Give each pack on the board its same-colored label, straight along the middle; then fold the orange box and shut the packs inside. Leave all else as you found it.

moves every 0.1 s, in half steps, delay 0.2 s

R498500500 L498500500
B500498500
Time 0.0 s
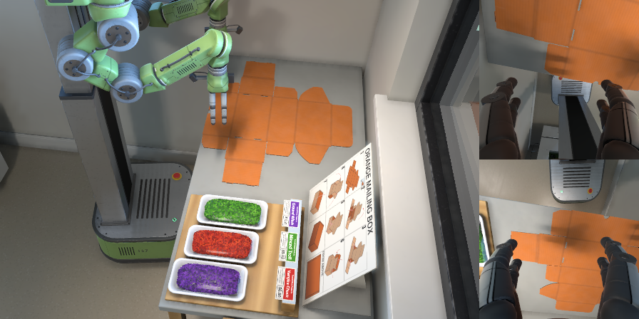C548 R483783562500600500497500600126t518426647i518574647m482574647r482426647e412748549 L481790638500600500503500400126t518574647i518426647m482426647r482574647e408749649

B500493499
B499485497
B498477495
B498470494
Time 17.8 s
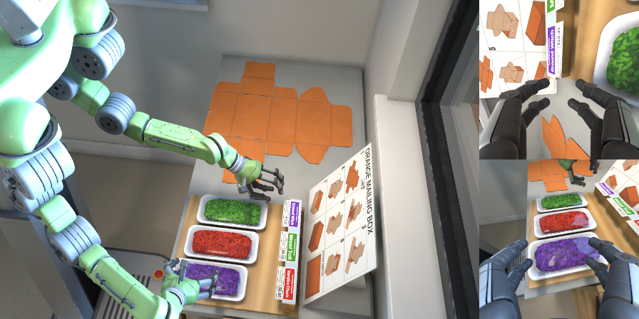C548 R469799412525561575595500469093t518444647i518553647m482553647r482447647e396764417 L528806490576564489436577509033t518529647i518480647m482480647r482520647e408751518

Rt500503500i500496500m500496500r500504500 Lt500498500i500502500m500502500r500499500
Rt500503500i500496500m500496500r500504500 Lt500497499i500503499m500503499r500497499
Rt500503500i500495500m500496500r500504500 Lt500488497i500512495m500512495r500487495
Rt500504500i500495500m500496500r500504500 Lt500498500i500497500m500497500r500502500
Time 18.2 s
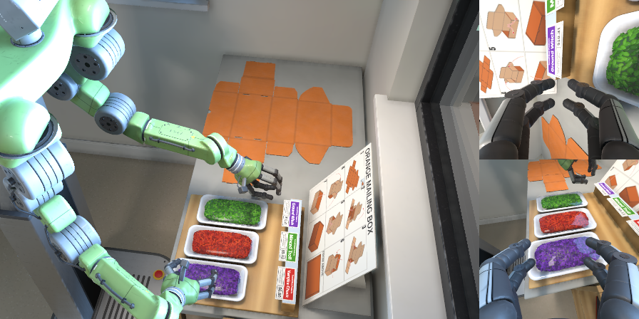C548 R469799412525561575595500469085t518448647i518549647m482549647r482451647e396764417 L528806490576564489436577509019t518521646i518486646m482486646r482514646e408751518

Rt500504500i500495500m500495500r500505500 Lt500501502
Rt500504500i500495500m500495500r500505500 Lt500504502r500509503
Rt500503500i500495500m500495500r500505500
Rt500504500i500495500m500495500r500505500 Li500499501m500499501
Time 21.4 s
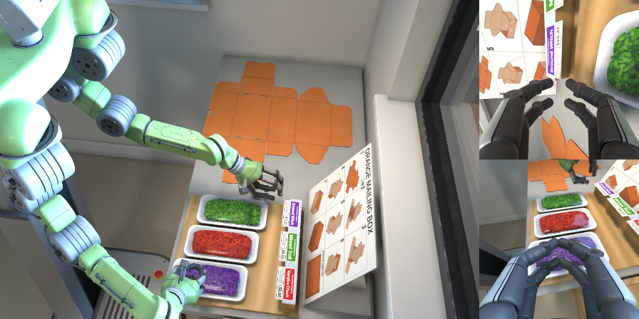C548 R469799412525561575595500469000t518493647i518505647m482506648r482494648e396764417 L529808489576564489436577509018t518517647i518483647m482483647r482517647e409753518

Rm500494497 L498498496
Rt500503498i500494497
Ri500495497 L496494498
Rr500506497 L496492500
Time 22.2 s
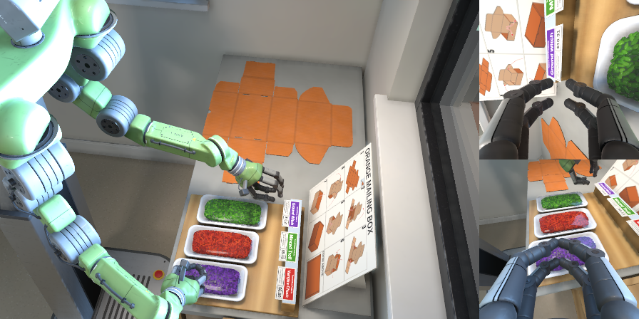C548 R469799412525561575595500469000t518493646i518505646m482506647r482494647e396764417 L529807488576564489436577510018t518517647i518483647m482483647r482517647e409753518

hold
Rt500503499
L498498500
hold
Ri500496498
Rt500502498m500496498
R500498500 L502498500 B499500500
R504498500r500504498 L506498499 B497500500
R510500499 L510498499 B494500500
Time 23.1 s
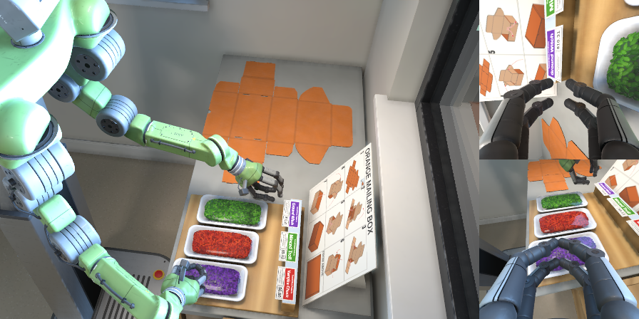C548 R469799412525561575595500469000t518492646i518505646m482506646r482494646e396764416 L529807488576564489436577510018t518517647i518483647m482483647r482517647e409753518

R516500499 L514500499 B491500500
R520498498 L518498498 B489500500
R522498498 L522498498 B487500500
R526498498 L526496498 B485500500
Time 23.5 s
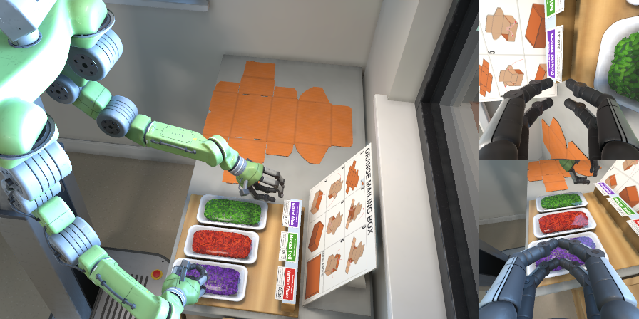C548 R469799412524561575595500469000t518492646i518505646m482506646r482494646e395764415 L529807488576564489436577510018t518517647i518483647m482483647r482517647e408753517

R528498497m500496498 L528500497 B484500500
R528498497 L530498497 B484500499
R528498495 L528498497 B485500499
R528498495 L526498498 B486500500
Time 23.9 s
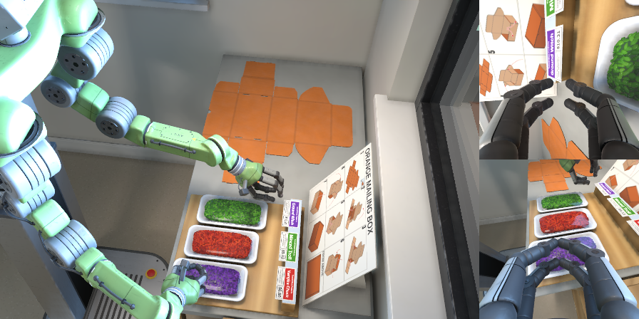C548 R469799412524561575595500469000t518492646i518505646m482506646r482494646e393764413 L529807488576564489437577510018t518517647i518483647m482483647r482517647e408754516

R524498498 L522500498 B487500500
R518500498 L520498498 B489500500
R514498499 L514498499 B492500500
R508498499 L508498499 B495500500
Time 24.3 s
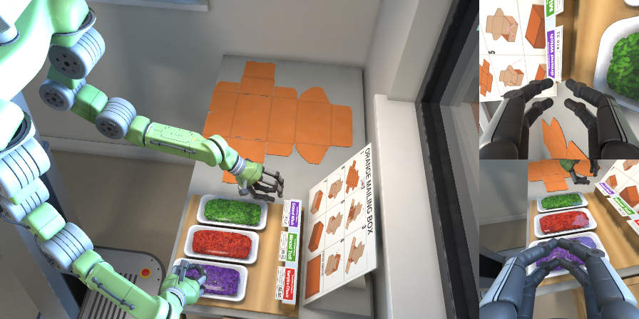C548 R469799412524561575595500469000t518492646i518505646m482506646r482494646e392764412 L529807488576564489436577510018t518517647i518483647m482483647r482517647e408754516

Rm500497498
R500500502
Rr500503498
hold
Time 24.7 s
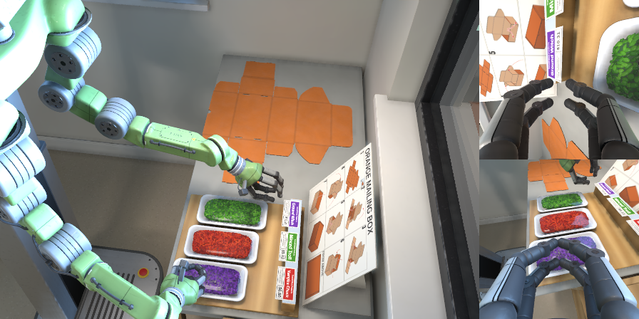C548 R469799412525561575595500469000t518492646i518505646m482507646r482494646e392764411 L529807488576564489436577510018t518517647i518483647m482483647r482517647e408754516

hold
L508508499
L518520498
L526526500
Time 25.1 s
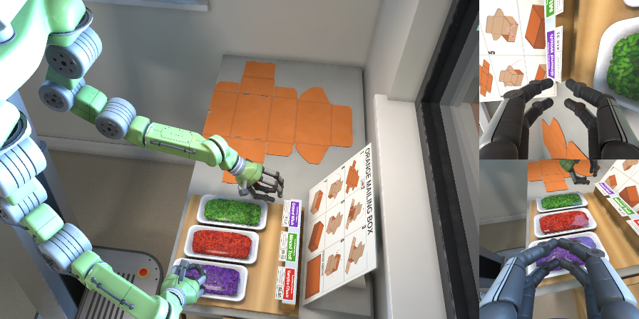C548 R469799412525561575595500469000t518492646i518505646m482507645r482494645e391764411 L529807488576564489437577510018t518517647i518483647m482483647r482517647e408754515

L526524500
L526516498
L524506498
L522500498
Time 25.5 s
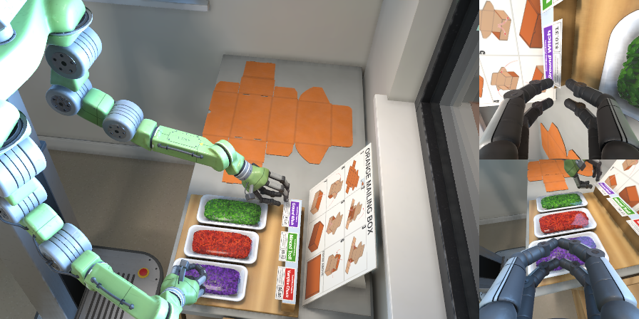C548 R469799412525561575595500469000t518492646i518505646m482507645r482494645e391764411 L535813487576564489436576510018t518517647i518483647m482483647r482517647e415755514

L520498498
L514498499
hold
L500498500
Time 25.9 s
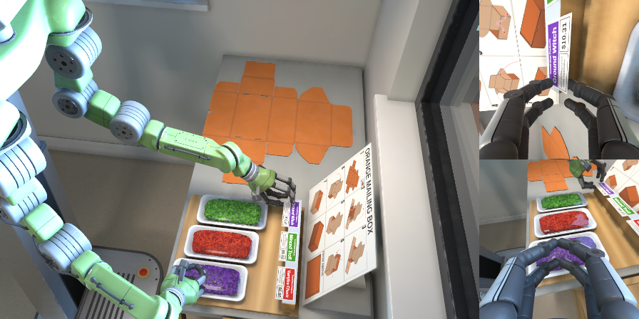C548 R469799412525561575595500469000t518492646i518505646m482507645r482494645e391764411 L539813486576564489436577510018t518517647i518483647m482483647r482517647e419754513

hold
Rt500502499 L498496500t500497500i500503500m500503500r500497500
L498488500t500495500i500505500m500505500r500495500
L498480500t500499500i500505500m500505500
L498480500t500501500i500506500m500506500r500495500
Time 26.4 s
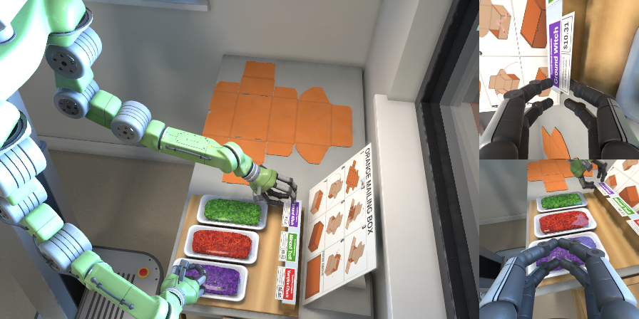C548 R469799412525561575595500469000t518492646i518505646m482507645r482494645e391764411 L539813486576564489436576510016t518516647i518484647m482484647r482516647e419754513

L498486502i500506500m500506500r500495500
Rt500500501i500502501m500502501r500498501 L496490504i500506500m500506500r500495500
L494490505i500506500m500506500r500495500
Rm500501501r500499501 Lt500496499i500502499m500502499r500499500
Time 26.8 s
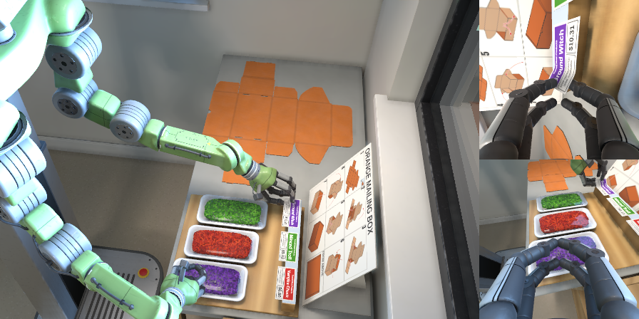C548 R469799412525561575595500469000t518492646i518505646m482507645r482493645e391764411 L539810486576564489436577510011t519518648i518491647m482491647r482510647e418754513

Rt500500499i500498498m500501499r500499499 L494494501t500493498i500506497m500507497r500494497
Rt500505497i500490495m500492496r500508496 L494490501t500491496i500510494m500511494r500489494
Rt500510494i500483491m500485492r500515492 L494482501t500496498i500505497m500506497r500494497
Rt500511494i500483491m500485492r500515492 L492470499t500497499i500504499m500507497r500493497
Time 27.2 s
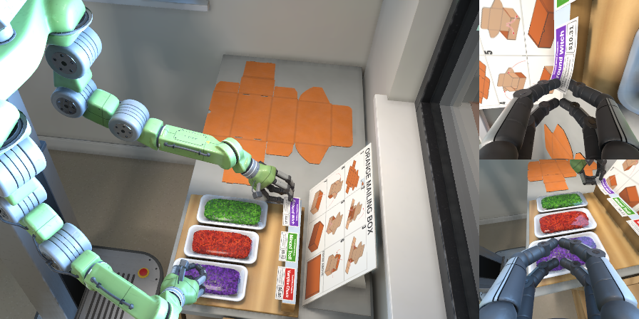C548 R469799412525561575595500469000t518492646i518506646m482508646r482492646e391764411 L539808487576564489437577510000t519513646i518496645m482494646r482507646e418753513

Rt500504498i500494497m500495498r500505498 L487460491500506500500
Rt500499500i500498499m500500501r500500501 L471464469502526504500i500504499m500508497
Ri500499499m500501500r500499500 L455476446505544508500t500496499i500505498m500509496r500491497
Rm500500499r500500499 L448488433505554508500i500507497m500510496r500490496
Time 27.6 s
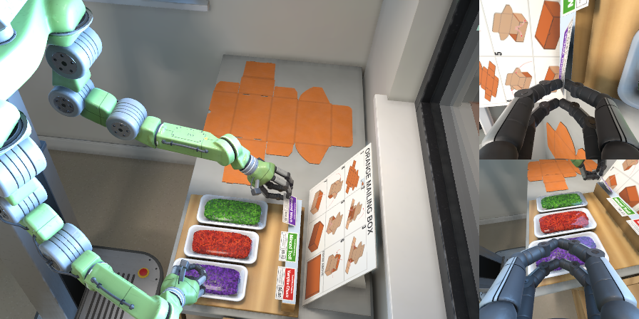C548 R469799412525561575595500469000t518492645i518504645m482506645r482494645e391764411 L537802485575564486437577512000t519511645i518498645m482495646r482507646e415751514

Rm500499499r500501499 L445492427505556506500t500494498i500508496m500512495r500488495
L445498425502558504500t500493497i500510495m500513494r500487494
R496502498500498500500t500502500m500498500r500502500 L445500425500560502500t500492497i500511494m500515493r500485493
R475518486506490497500i500497500 L445502427498560500500t500492496i500512493m500516492r500484492
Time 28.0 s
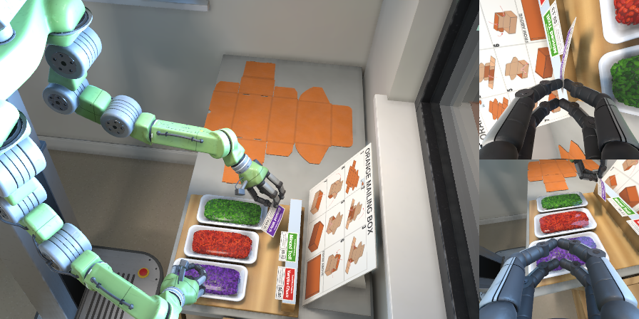C548 R469799412525561575595500469000t518491645i518505645m482507645r482493645e391764411 L526800470563569463443573538000t519511646i518498645m482495646r482506646e412750514

R456536476512484497500 L445504427498560496500t500491496i500513493r500483492
R456546482512484497500t500502499i500497499 L445506427495558494500
R469542493508488497500m500498499r500502499 L445508425493558493500
R482526500504492500500m500497499r500503499 L445510425491558491500
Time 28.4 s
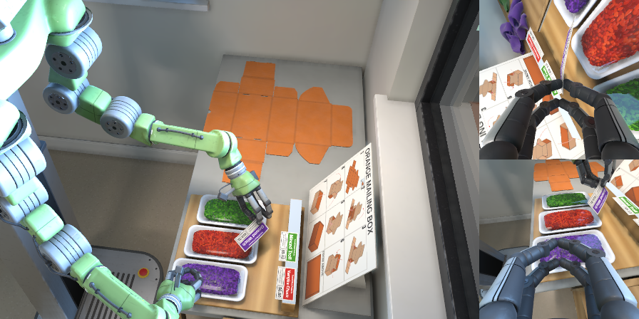C548 R463804409520557580597500476000t518491646i518505646m482507645r482493645e392764409 L514801455544568441463574557000t519510645i518499645m482495646r482506646e413752514

R492508501 L445512427487558489500
R498500502i500497499 L445514427485556487500
L445516427483554486500
L445518427483554486500
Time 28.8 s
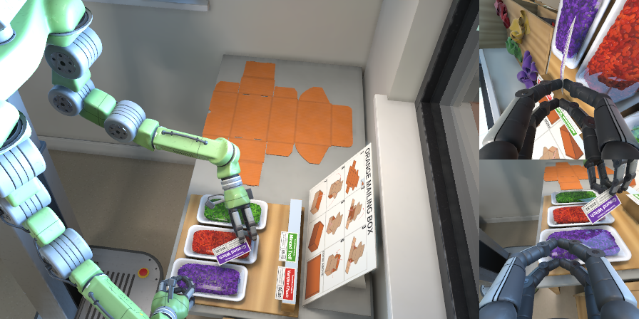C548 R460809409517554582598500480000t518491646i518505646m482507645r482493645e392764408 L502803439521561424493579561000t519510645i518499645m482495646r482506646e417754511

L449518430481550486500
L466510455487532491500
L484504483494514497500
Rm500497499r500503499
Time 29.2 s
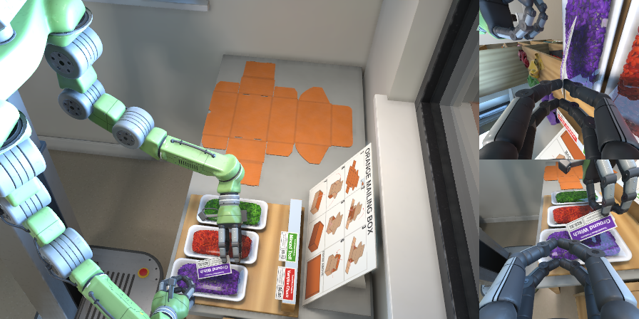C548 R460809409516554582598500480000t518491646i518505646m482507645r482493645e392764408 L491806424498550413520585549000t519510645i518499645m482495646r482506646e423756507

L498498502
R499498506
R510498521 L494504497500508500500
R520498538 L489510493500516500500
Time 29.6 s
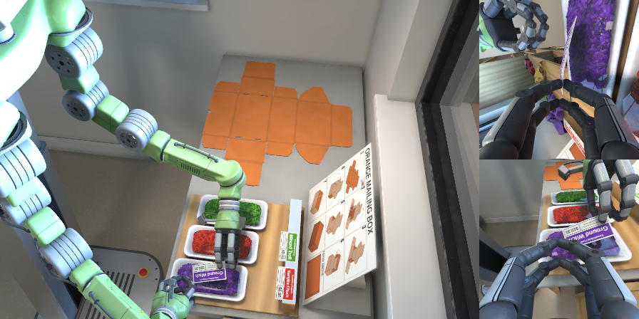C548 R460809409516554582598500480000t518491646i518505646m482507645r482493645e392764408 L490806423496549413522585547000t519510645i518499645m482495646r482506646e424756506

R525496548t500503499 L489514495500514500500
R525498548 L492516499500508500500
R520504540m500496499r500504499 L494518501500504500500
R515510533 L496514500
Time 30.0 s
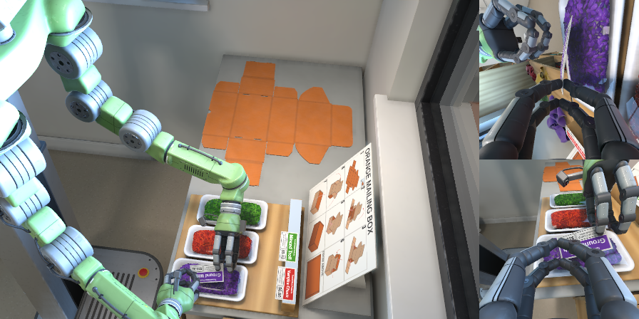C548 R464809416516554582598500480000t518492646i518505646m482507645r482493645e392766411 L489808422489549414526585545000t519510645i518499645m482495646r482506646e428756505

R510516525
R508520521i500496499 L498502502
R505520514
R501516506r500503499
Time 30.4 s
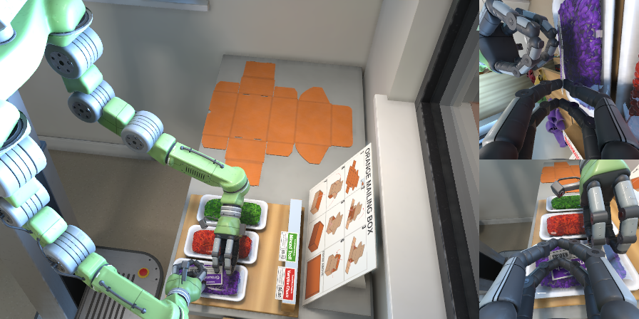C548 R468811423516554582598500481000t518492646i518505646m482507646r482494646e393768412 L488811422488549414527585545000t519510645i518499645m482495646r482506646e428756504

R498516502
R496516500m500497499
R496516502
Rt500502499 Li500511494
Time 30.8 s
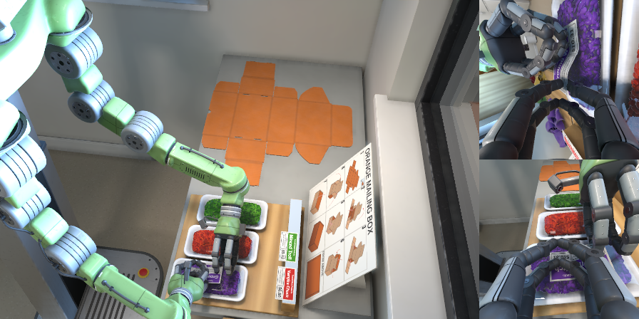C548 R469814423517554582598500480000t518492646i518504646m482506646r482493646e393768412 L488811422488549414527585545000t518512646i518499645m482495646r482506646e428756504

hold
hold
R494512503i500497498 L500498498t500494497i500506497m500509496r500492496
L500494496t500501500i500501500m500501500r500499500
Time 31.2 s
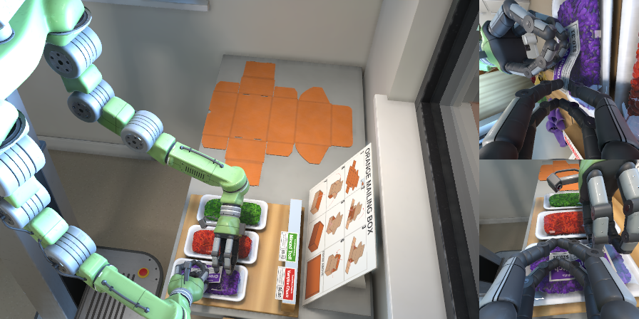C548 R469814423517554582598499480000t518491646i518504646m482506646r482493646e393768412 L488811422488549414527586544000t518513646i518499644m482495646r482506646e429756504

Li500499500m500499500r500501500
L498494496t500501500i500498500m500498500r500501500
Rr500503499 L498494496t500501499i500497500m500498499r500502499
L498494496t500502500i500496501m500498500r500502500
